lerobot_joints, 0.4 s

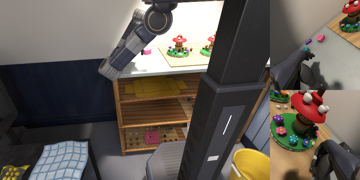R joints 86 62 -85 82 74 -56 -22, 488 -449 866, 0 0 -100, 98 21 0, 5, tips 17 32 107, 18 60 108, 6 44 74, -10 41 66, -21 39 59. L joints 71 46 -73 130 36 -98 32, 407 233 975, 0 0 -100, -100 0 0, 96, tips 15 12 123, 21 -106 124, 4 -106 125, -13 -107 122, -28 -104 102. Torso joints 585. Base. Camera -532 367 1303, 83 -8 -55, -11 -99 -3
{"right_j1.pos": 86.0, "right_j2.pos": 61.6, "right_j3.pos": -84.6, "right_j4.pos": 81.6, "right_j5.pos": 74.2, "right_j6.pos": -55.6, "right_j7.pos": -22.0, "right_grip.pos": 5, "right_thumb_x.pos": 17.4, "right_thumb_y.pos": 31.7, "right_thumb_z.pos": 106.9, "right_index_x.pos": 18.3, "right_index_y.pos": 60.1, "right_index_z.pos": 108.4, "right_middle_x.pos": 6.3, "right_middle_y.pos": 43.7, "right_middle_z.pos": 74.3, "right_ring_x.pos": -9.6, "right_ring_y.pos": 40.5, "right_ring_z.pos": 65.9, "right_little_x.pos": -21.5, "right_little_y.pos": 39.2, "right_little_z.pos": 59.4, "left_j1.pos": 71.1, "left_j2.pos": 45.8, "left_j3.pos": -73.1, "left_j4.pos": 130.2, "left_j5.pos": 36.1, "left_j6.pos": -97.5, "left_j7.pos": 32.2, "left_grip.pos": 100, "left_thumb_x.pos": 15.0, "left_thumb_y.pos": 12.0, "left_thumb_z.pos": 123.1, "left_index_x.pos": 21.1, "left_index_y.pos": -105.7, "left_index_z.pos": 124.2, "left_middle_x.pos": 4.0, "left_middle_y.pos": -106.2, "left_middle_z.pos": 125.3, "left_ring_x.pos": -12.6, "left_ring_y.pos": -106.9, "left_ring_z.pos": 121.5, "left_little_x.pos": -28.2, "left_little_y.pos": -104.4, "left_little_z.pos": 102.2, "t1.pos": 584.9, "forward.pos": 0.0, "left.pos": 0.0, "turn_left.pos": 0.0}

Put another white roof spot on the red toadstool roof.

{"right_j1.pos": 86.0, "right_j2.pos": 61.6, "right_j3.pos": -84.6, "right_j4.pos": 81.6, "right_j5.pos": 74.2, "right_j6.pos": -55.6, "right_j7.pos": -22.0, "right_grip.pos": 1, "right_thumb_x.pos": 18.3, "right_thumb_y.pos": 33.7, "right_thumb_z.pos": 105.1, "right_index_x.pos": 19.0, "right_index_y.pos": 56.3, "right_index_z.pos": 106.7, "right_middle_x.pos": 6.3, "right_middle_y.pos": 43.7, "right_middle_z.pos": 71.2, "right_ring_x.pos": -9.6, "right_ring_y.pos": 40.5, "right_ring_z.pos": 62.9, "right_little_x.pos": -20.5, "right_little_y.pos": 39.2, "right_little_z.pos": 56.4, "left_j1.pos": 71.1, "left_j2.pos": 45.8, "left_j3.pos": -73.1, "left_j4.pos": 130.2, "left_j5.pos": 36.1, "left_j6.pos": -97.5, "left_j7.pos": 32.2, "left_grip.pos": 100, "left_thumb_x.pos": 15.0, "left_thumb_y.pos": 12.0, "left_thumb_z.pos": 123.1, "left_index_x.pos": 21.1, "left_index_y.pos": -105.7, "left_index_z.pos": 124.2, "left_middle_x.pos": 4.0, "left_middle_y.pos": -106.2, "left_middle_z.pos": 125.3, "left_ring_x.pos": -12.6, "left_ring_y.pos": -106.9, "left_ring_z.pos": 121.5, "left_little_x.pos": -28.2, "left_little_y.pos": -104.4, "left_little_z.pos": 102.2, "t1.pos": 584.9, "forward.pos": 0.0, "left.pos": 0.0, "turn_left.pos": 0.0}
